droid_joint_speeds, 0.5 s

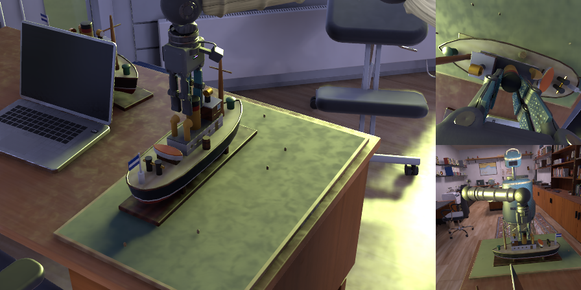R joints 104 6 84 77 -76 -89 53, 788 196 929, 0 -1 -100, -29 96 -1, 30. Torso joints 495. Camera -207 948 1657, 63 -53 -56, -65 -76 -2

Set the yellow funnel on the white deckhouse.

[0.02, 0.00, 0.00, -0.01, 0.02, -0.01, 0.00, 0.59, 0.000]
